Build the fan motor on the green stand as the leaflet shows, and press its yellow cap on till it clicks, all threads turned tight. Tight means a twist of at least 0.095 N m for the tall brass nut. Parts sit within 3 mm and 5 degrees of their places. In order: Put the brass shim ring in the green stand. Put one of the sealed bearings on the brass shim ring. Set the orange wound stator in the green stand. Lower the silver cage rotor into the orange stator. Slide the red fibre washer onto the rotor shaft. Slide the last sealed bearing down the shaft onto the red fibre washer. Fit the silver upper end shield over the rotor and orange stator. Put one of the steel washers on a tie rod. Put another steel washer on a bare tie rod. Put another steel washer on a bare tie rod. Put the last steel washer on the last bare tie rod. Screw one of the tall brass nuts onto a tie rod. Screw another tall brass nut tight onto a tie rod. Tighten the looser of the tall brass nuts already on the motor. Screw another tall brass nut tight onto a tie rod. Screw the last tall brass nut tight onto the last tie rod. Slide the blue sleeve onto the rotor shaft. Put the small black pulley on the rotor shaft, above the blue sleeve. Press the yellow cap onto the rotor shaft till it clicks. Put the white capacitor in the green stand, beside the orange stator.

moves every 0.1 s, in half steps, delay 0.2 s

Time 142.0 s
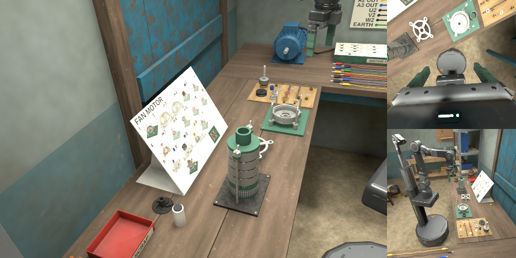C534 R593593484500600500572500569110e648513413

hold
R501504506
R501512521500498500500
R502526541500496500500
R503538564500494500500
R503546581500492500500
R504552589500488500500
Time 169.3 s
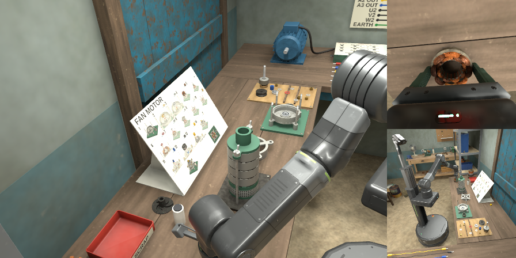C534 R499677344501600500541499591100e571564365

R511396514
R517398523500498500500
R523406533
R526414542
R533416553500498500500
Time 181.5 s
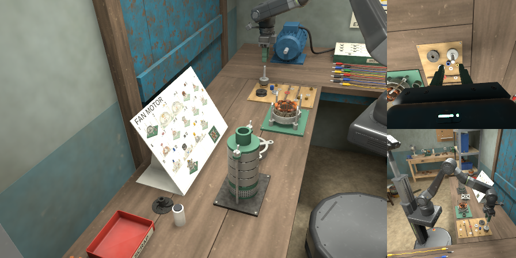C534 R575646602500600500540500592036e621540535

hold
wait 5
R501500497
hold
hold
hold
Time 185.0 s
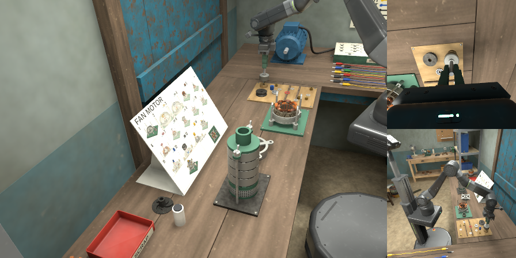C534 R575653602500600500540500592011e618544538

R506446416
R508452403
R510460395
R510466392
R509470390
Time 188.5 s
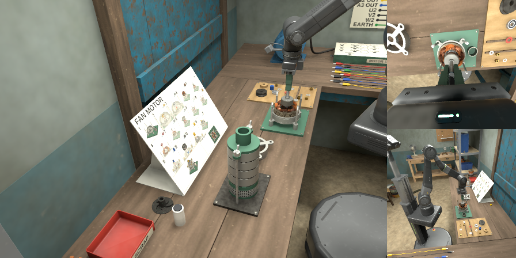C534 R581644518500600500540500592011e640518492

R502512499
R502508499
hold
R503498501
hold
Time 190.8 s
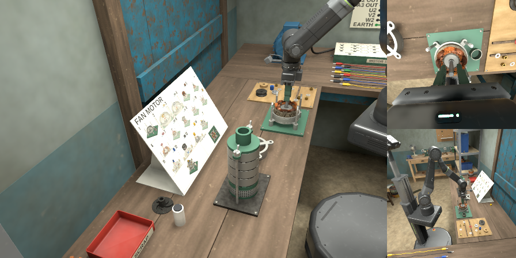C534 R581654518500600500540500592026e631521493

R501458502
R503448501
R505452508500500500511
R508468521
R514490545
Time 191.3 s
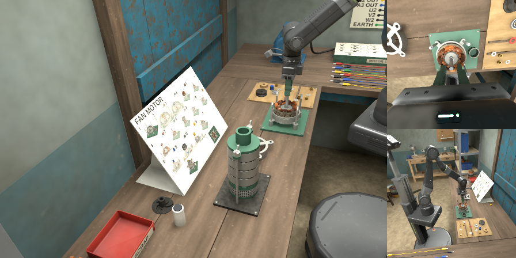C534 R581647518500600500540500592026e637519492

R520510570
R527526589
R530536597
R529540600
R529542600
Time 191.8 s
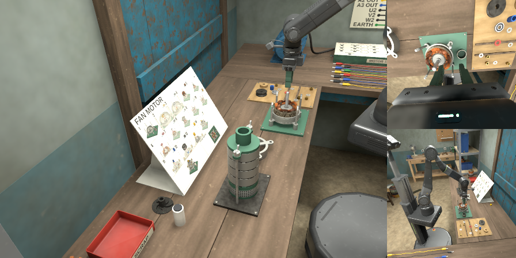C534 R585645532500600500540500592037e638519498

R531546599
R530548597
R528550594
R526552590
R524552577
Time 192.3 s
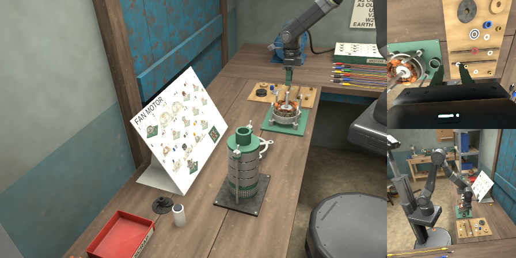C534 R593657559500600499540500592037e630526515

R520550558
R513542536
R505534516
R501522502
hold
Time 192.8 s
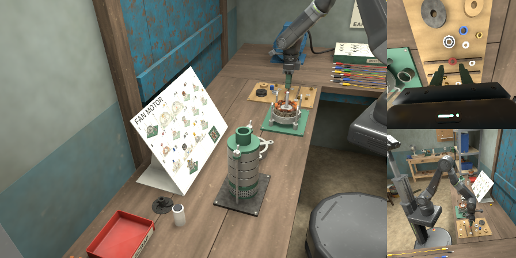C534 R598671577500600500540500592037e624536531

hold
hold
hold
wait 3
R501512497
R501524497
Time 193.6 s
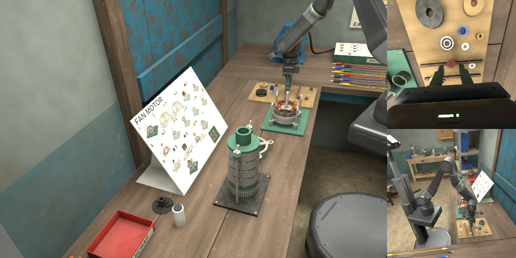C534 R598674577500600500540500592037e622537533

R501528497
R502522499
hold
R502502499
hold
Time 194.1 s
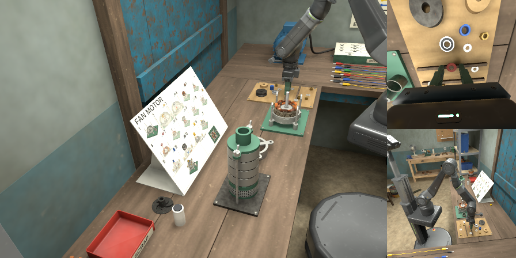C534 R598679577500600500540500592037e620541535

R502500499500500500493
hold
hold
hold
R500500500500500500493
hold
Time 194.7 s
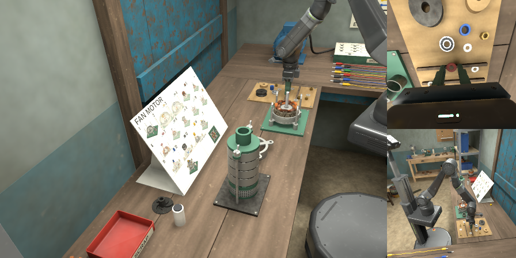C534 R598679577500600500540500592030e620541535

R500500500500500500493
hold
hold
hold
R501486497
R500470496
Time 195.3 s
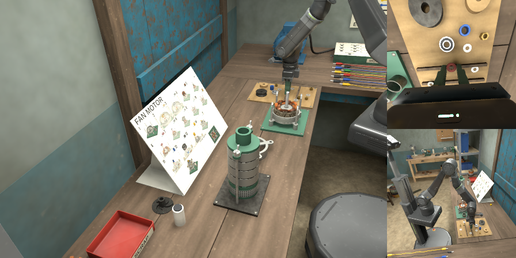C534 R598679577500600500540500592025e619541535

R497454480
R491448463
R485440441
R479438426
R479438417
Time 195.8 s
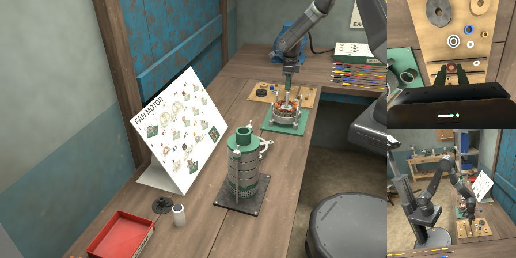C534 R597671573500600500540500592025e623535529

R478442415
R477446413
R477448413
R475448412
R475446412
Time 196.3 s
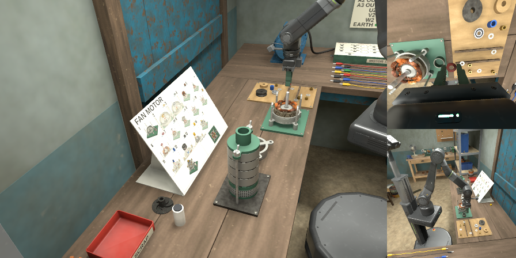C534 R590654549500600500540500592025e631524510

R477448413
R479450417
R481456427
R483464440
R489474455
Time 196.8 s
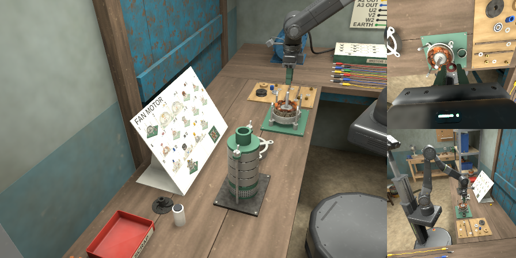C534 R584640526500600500540499592025e641518495

R493484469
R495500484
R498512497
R501512502
hold
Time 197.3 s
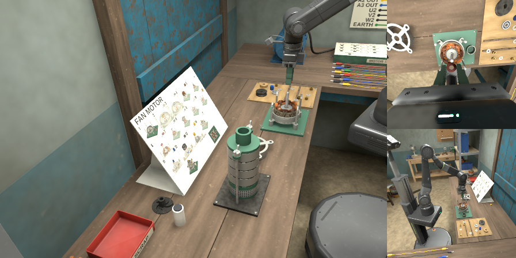C534 R581636517500600500540500592025e645516491

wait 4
R503500501
hold
hold
hold
R501508502
R503520501
R503530501
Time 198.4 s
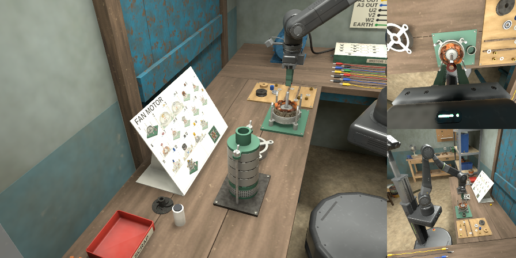C534 R581638518500600500540500592025e644517491

R503534501
R503530501
R502520499
R502510499
R503506501
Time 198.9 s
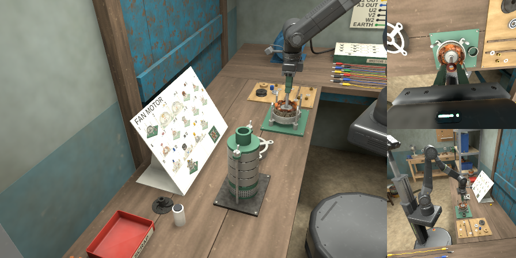C534 R582646518500600500540500592025e639518492

R501504502
R500504500
hold
hold
R503498501
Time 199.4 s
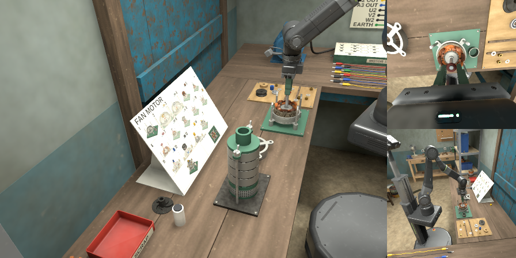C534 R581647518500600500540500592025e637519492

hold
R503502501
R502512499
R502524499
R501536502
R501544502
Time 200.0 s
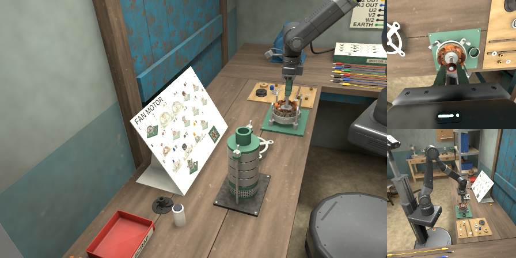C534 R582649518500600500540500592025e636519492

R503544501
R502540499
R502530499
R503520501
R503508501
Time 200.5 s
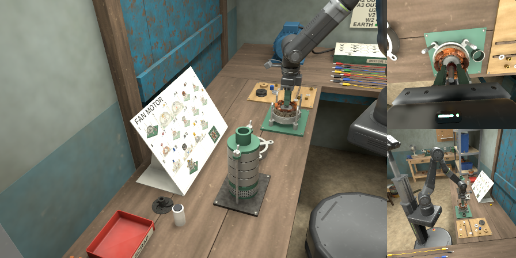C534 R581660518500600500540500592025e626524494

hold
hold
R502500499501500502510
R502500499501500502508
R503500501500500500500
hold
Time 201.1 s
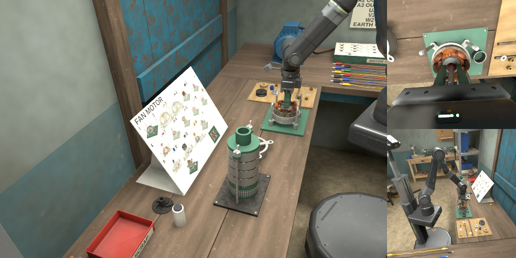C534 R581662518500600500540500592025e624525494

R501490502
R500474500
R502452499
R502432499
R503426501
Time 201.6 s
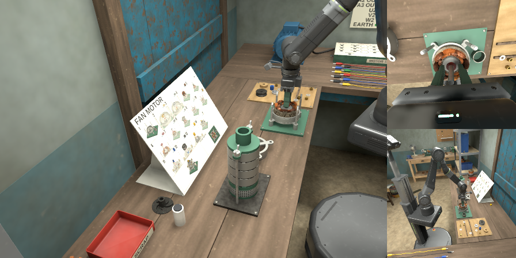C534 R581660518500600500540500592033e626524494

R503434501
R503452512500502500511
R503474531
R504496556500502500500
R504516582500504500500
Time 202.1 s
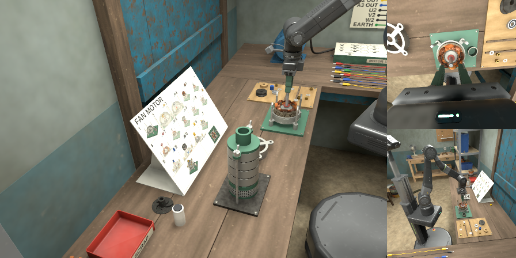C534 R582643519500600500541500591033e640518492

R505528598500508500500
R506536605500510500500
R506540605502510499500
R508544603502510499500
R507546602502510499500
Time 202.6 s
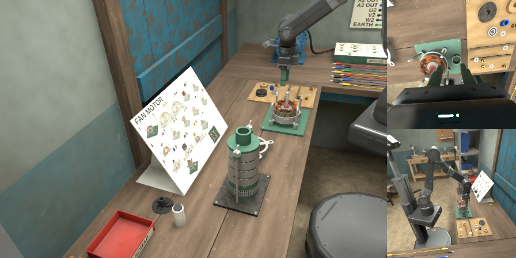C534 R583648540500600499546501589044e633521502

R507548602501510502500
R507550597501508502500
R508550592502506499500
R505550580502506499500
R505550561
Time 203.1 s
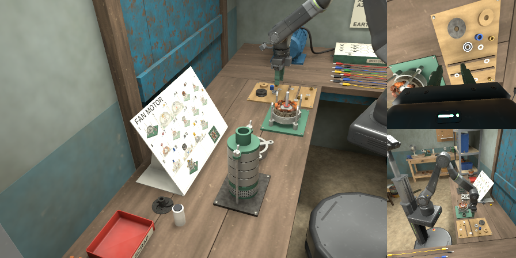C534 R584660568500600499553501585044e623532521

R504542537
R502532515
R501520502
hold
R502502499
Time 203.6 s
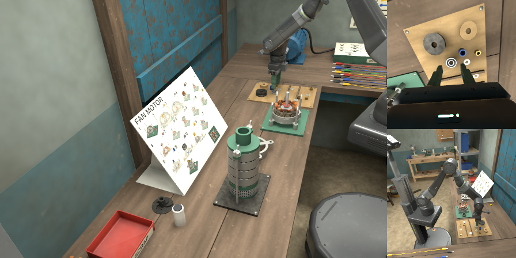C534 R585673582500600500555500583044e617541534

hold
hold
R502514499
R502528499
R502532499
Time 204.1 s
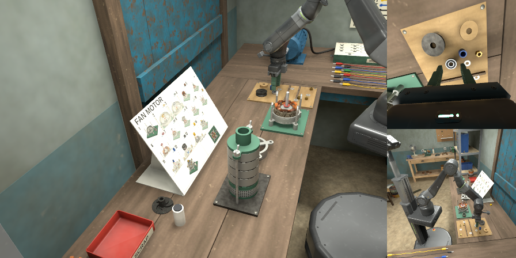C534 R585674582500600500555500583044e616542534

R502526499
R501514497
hold
hold
R502498499500500500460
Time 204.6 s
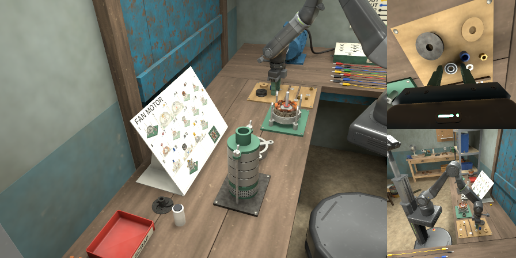C534 R585681582500600500555500583044e613546537

R502498499500500500460
R502498499500500500460
R502498499501500502460
R500498500501500502490
R502498499500500500490
R502500499500500500490
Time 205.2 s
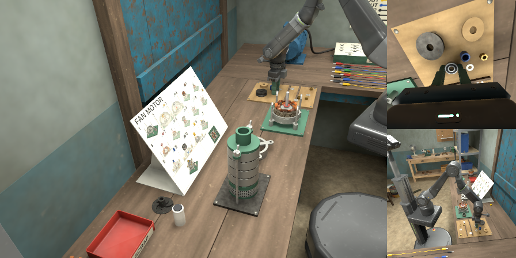C534 R585681582500600500555500583031e613546536

hold
hold
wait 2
R502482499
R502464499
R500440493
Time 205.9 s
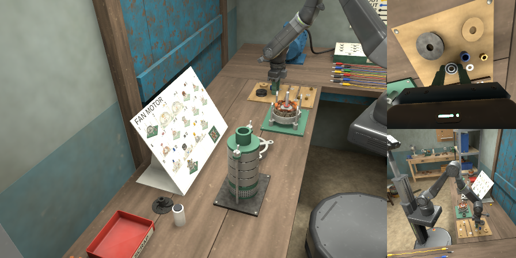C534 R585681582500600500555500583031e613546537

R499424484
R499418461500498500500
R499422437
R497432417499494498500
R496440406499492498500
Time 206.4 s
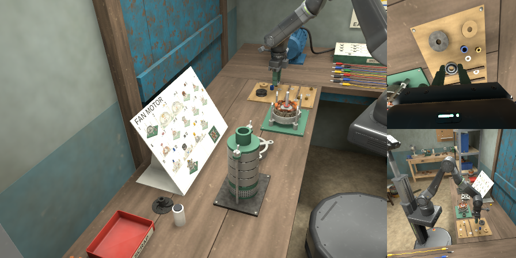C534 R585665578500600501555500584031e620536528

R495448402500492500500
R496452399498490501500
R496452399498490501500
R496452399500490500500
R496452399500490500500
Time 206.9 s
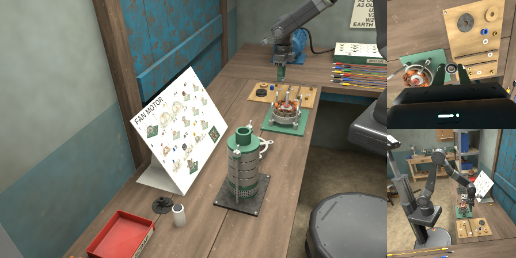C534 R583649553500600501549499587031e630524509

R497454401497492499500
R497460412497494499500
R497464424498494501500
R497472443
R498482459
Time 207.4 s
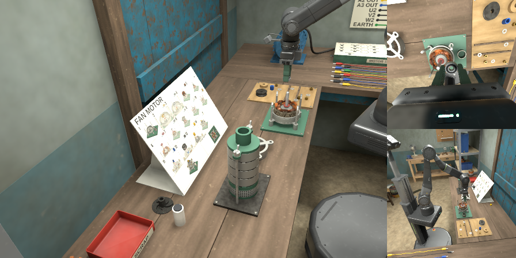C534 R582637527500600501542499591031e643517494

R499500479
R500514493
hold
R501504502
hold
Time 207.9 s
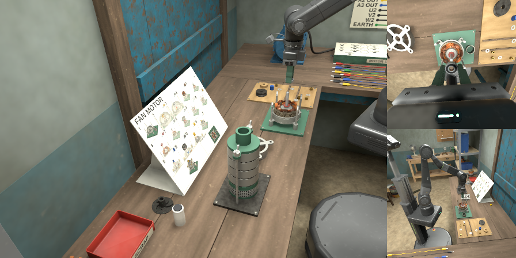C534 R581634518500600500541500591031e646516490

hold
hold
R502514499
R502530499
R500540500
R501540502
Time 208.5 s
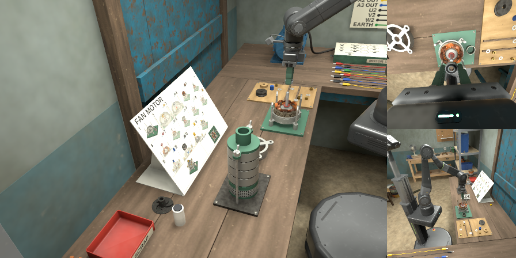C534 R581636518500600500541500591031e645516491

R503530501
R502520499
R502518499
R502520499
R503522501
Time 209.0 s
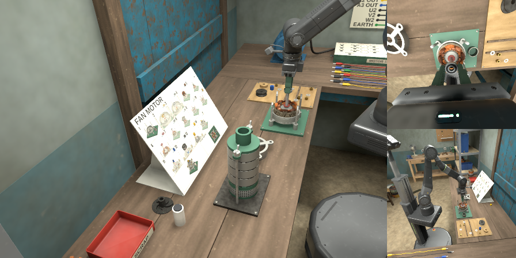C534 R581646518500600500541500591031e638519492

R503526501
R503522501
hold
hold
hold
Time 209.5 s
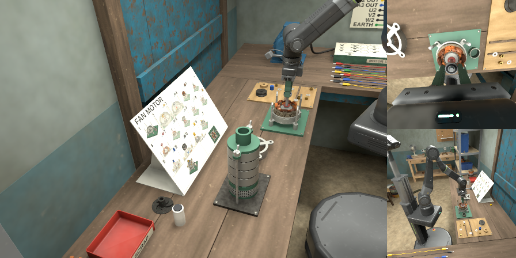C534 R581650518499600500541500591031e635520492

R502524499
R502540499
R503552501
R503554501
R503548501
R503536501
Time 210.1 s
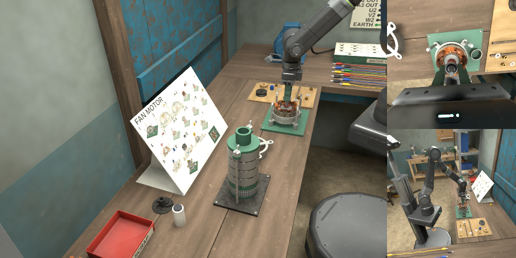C534 R581655518499600500541500591031e630522493

R503522501
hold
hold
R503506501
R503502501499500498510
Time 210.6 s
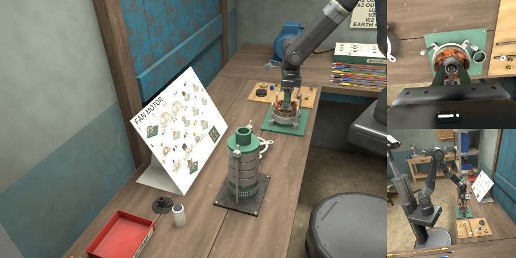C534 R581661518499600500541500591031e625524494

R503502501499500498508
hold
R502500499
R502496499
R502482499
R503464501
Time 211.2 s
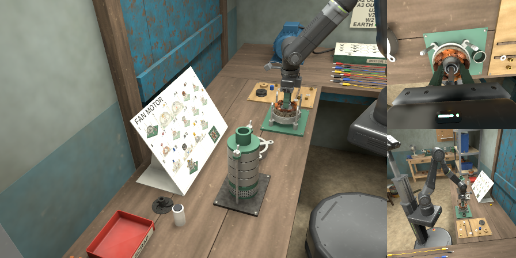C534 R581661518500600500541500591039e625524494

R499438498
R496422493500500500517
R489426486
R481444477500502500500
R469476465500504500500
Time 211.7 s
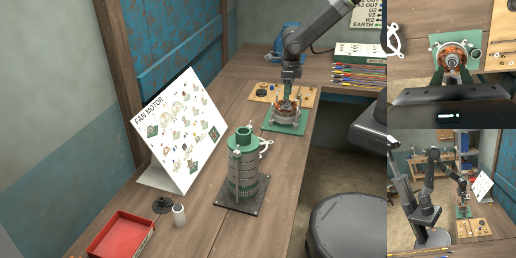C534 R581652517500600500541500591039e635520492

R459502453500506500500
R446524440500510500500
R435536430500512500500
R432542425500514500500
R431542423500514500500
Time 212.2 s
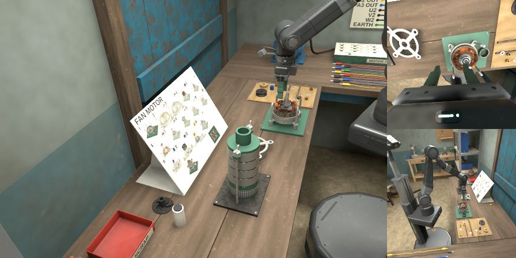C534 R571644506500600500545500589056e633520488

R431542423498514501500
R432542425499514503500
R436540427499512503500
R438538430498510501500
R451538444498508501500
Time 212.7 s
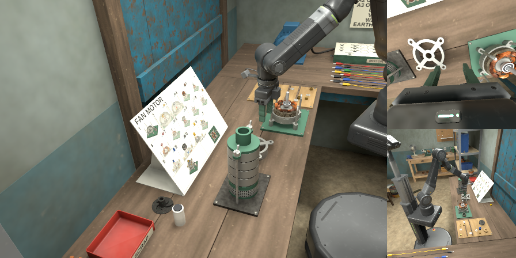C534 R554655488501600500555499583056e615530478

R464538461
R482532478
R496526493
R502514499
hold
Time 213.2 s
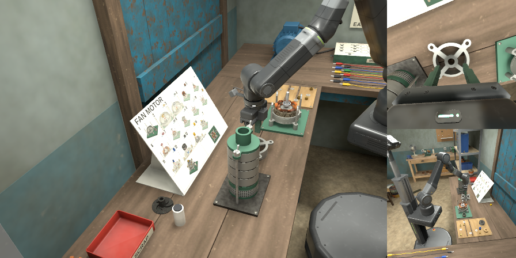C534 R540666473500600500561500579056e603540470

hold
hold
hold
R501510502
R502522503500498500500
R502534503500496500500
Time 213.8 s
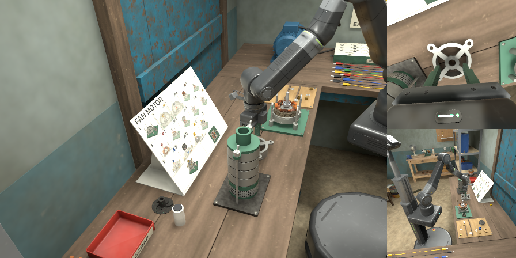C534 R540669472500600500561500579056e602541470

R504538502500496500500
R503530501
R503520501
hold
hold
